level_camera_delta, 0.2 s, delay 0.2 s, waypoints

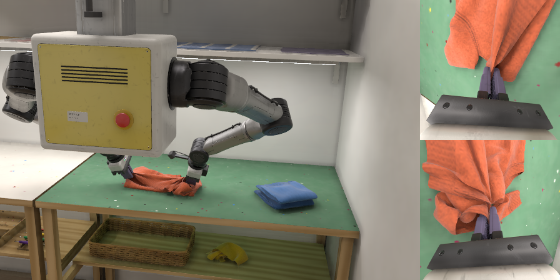R -54 631 1538, -19 86 47, 13 -46 88, 4. L -311 630 1578, 32 86 40, -13 46 -88, 4. Base. Camera 1456, 1 29 96, 100 -3 0

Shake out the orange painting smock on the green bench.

R502499513496500500501 L500499512496500500496 B500500500
